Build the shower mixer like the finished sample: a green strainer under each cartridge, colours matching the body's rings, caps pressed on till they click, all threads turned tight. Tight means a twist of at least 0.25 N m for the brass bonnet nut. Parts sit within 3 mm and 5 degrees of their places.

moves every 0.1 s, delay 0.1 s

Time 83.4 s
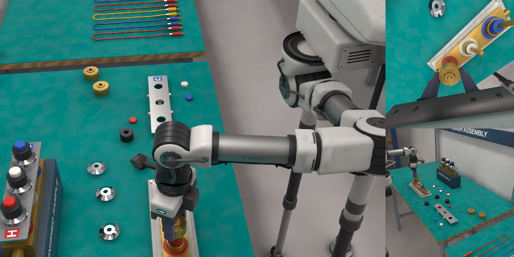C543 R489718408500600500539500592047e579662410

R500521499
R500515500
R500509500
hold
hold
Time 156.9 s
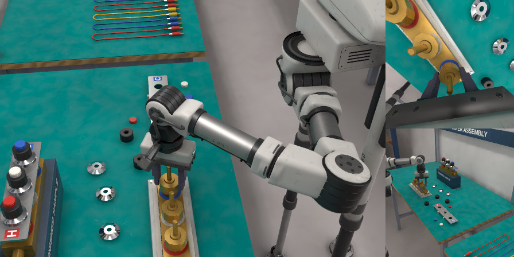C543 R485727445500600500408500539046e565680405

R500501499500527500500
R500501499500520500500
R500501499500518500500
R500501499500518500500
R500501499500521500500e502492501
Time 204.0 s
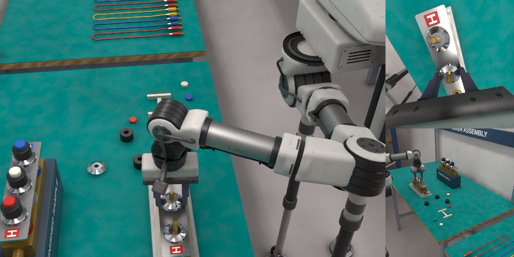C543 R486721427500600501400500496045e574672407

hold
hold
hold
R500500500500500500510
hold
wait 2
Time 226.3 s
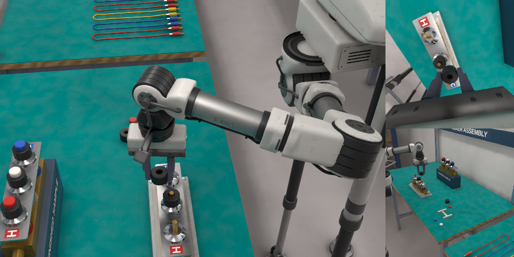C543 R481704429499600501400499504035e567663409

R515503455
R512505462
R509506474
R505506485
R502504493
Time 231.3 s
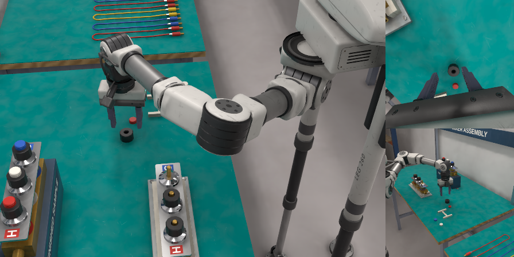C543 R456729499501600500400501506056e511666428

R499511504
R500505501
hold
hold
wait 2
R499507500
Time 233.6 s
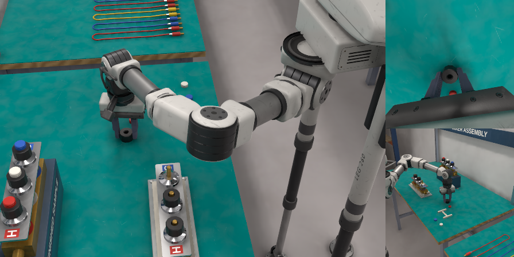C543 R454742502501600500400501507035e507672429

R508480486
R512474476
R516471468
R519470464
R521470462
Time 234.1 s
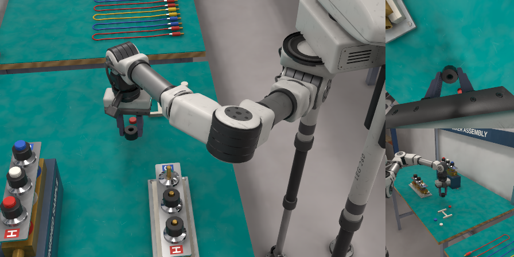C543 R460729491500600500400500507035e517667423

R521471460
R521472460500500500500
R521473460
R522475459
R522476458
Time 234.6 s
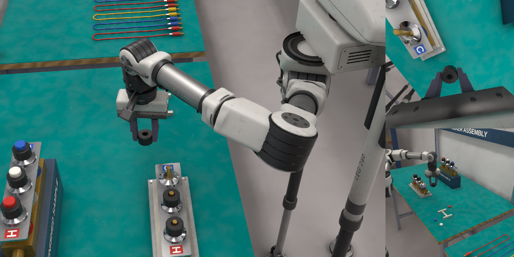C543 R471714470500600501400499507035e539662413

R522478458
R522481458
R520488463
R516495470
R509503481
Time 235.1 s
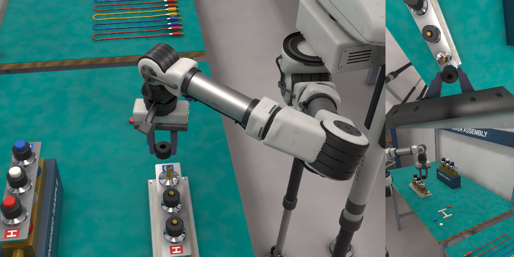C543 R483705449500600501400500507035e561663409

R505507490
R502506497
hold
hold
hold
hold
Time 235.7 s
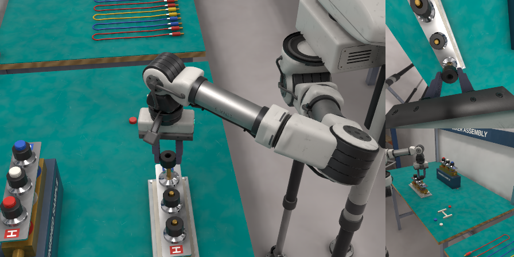C543 R485707445500600500400500507035e565666408

R500504500500501500500
R500509500500502500500
R500511500
R500511500
R500514500
R500518500
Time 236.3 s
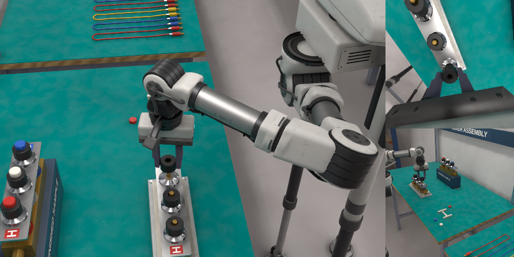C543 R485711445500600500400500509035e566668407

R500515500
R500510500
hold
R500502500
hold
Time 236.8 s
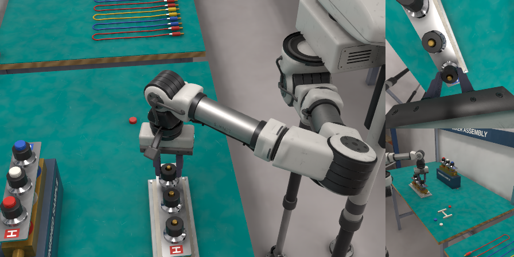C543 R485717445500600500400500509035e566671407

hold
R500500500500500500510
hold
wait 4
R500497500
R500491500
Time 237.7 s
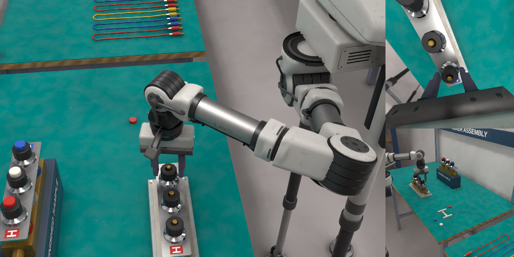C543 R485717445500600500400500509045e566671407

R500485504
R501482512
R503485524500500500494
R505491537
R506499547
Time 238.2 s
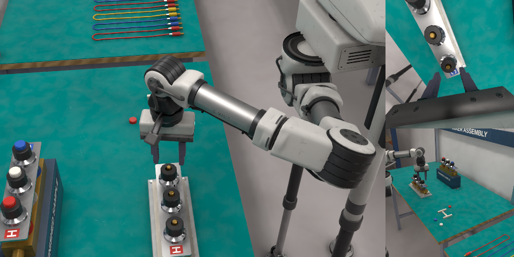C543 R485710450500600500400500509045e564667408

R506505552
R506509553
R506510552
R506512552501500500506
R506513552e457502510
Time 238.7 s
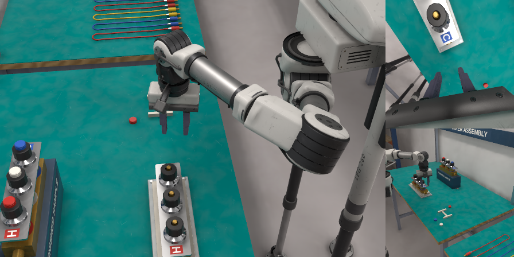C543 R488713477500600500400500509039e551660411

R507514552e452505514
R506516551e451501520
R506516551e447508523
R506516551500501500494e446509527
R506518550
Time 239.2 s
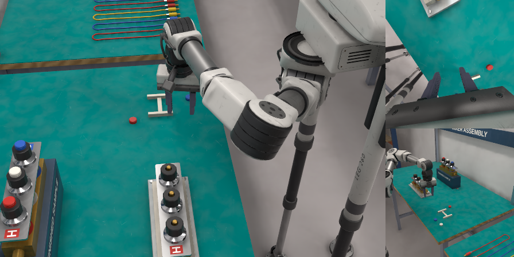C543 R492721504500600500400500509045e525661420

R506518550
R507518550501500500500e454506540
R506520549e453518542
R506521545e460516542
R505519539
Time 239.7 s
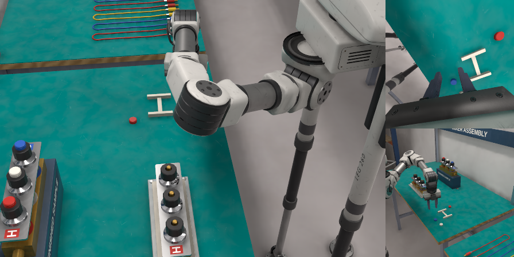C543 R495730530500600500400500510039e499664440

R504515529
R502512517
R501508508
hold
hold
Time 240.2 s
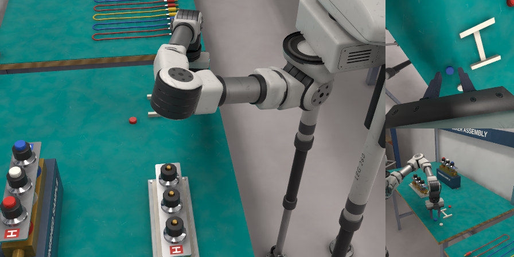C543 R497738543500600500400500510039e489667454

hold
R500500500
hold
hold
R499505500
R499510500
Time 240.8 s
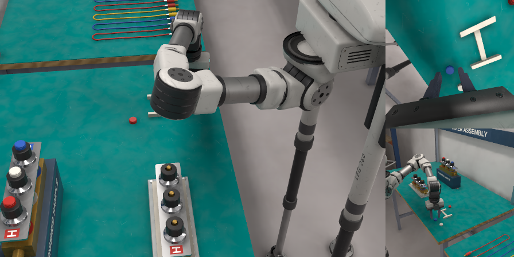C543 R497738543500600500400500510039e489667454

R500511501
R501510500
R500506500
hold
hold
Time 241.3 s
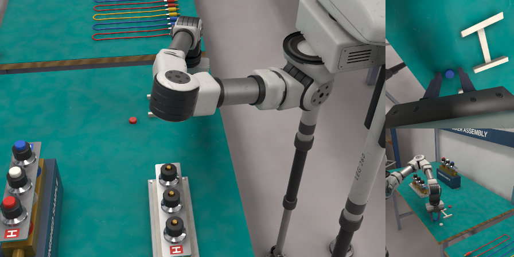C543 R497743544500600500400500510039e488669454

R500500500500500500471
hold
hold
hold
hold
hold
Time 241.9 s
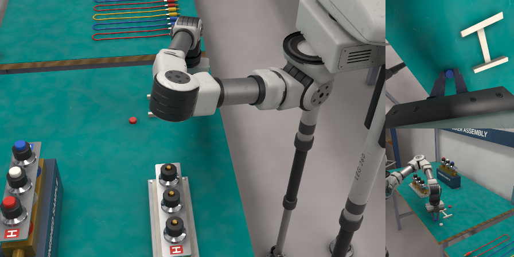C543 R497743544500600500400500510020e488669454

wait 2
R500494498
R499487493
R497480480
R496477467
R495476456
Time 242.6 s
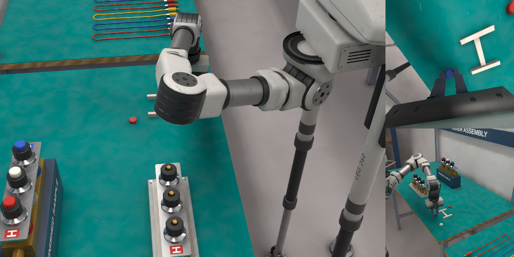C543 R496737538500600501400500510020e491667450

R494476451
R494477449
R493478449
R493480448
R493481447
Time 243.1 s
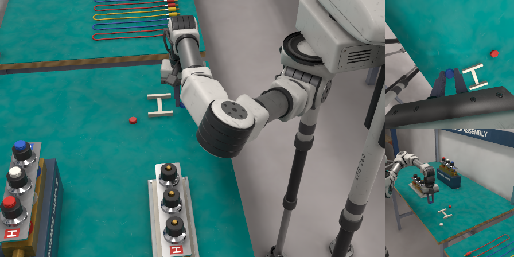C543 R493725512500600501400500510020e513666426

R494482447499501500500
R494482447
R493482447
R493483447e543502485
R493484447e543494490
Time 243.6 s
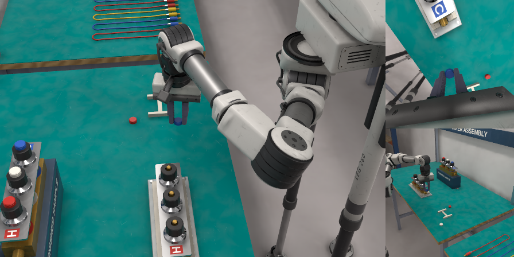C543 R489715484500600501401500511020e538671411

R493485446e540494493
R493487446e539488497
R493488447e533489499
R494491452e524498498
R495496459e518497500
